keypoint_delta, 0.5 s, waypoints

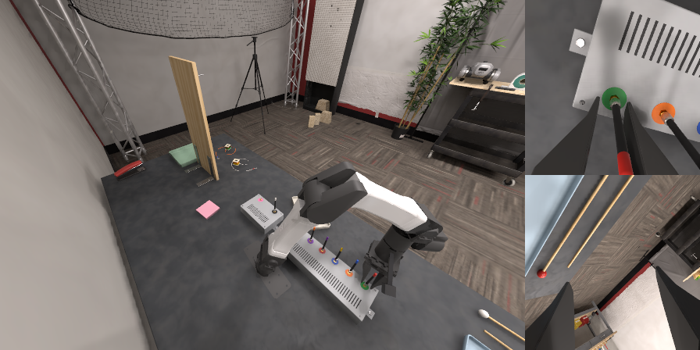R 600 479 -34, 59 67 45, -15 -46 87, 75. L 313 592 212, -13 98 -13, -76 -1 66, 24. Camera 656, 0 64 77, 100 0 0

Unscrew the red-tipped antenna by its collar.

R500500500 L507502481507499541460500513
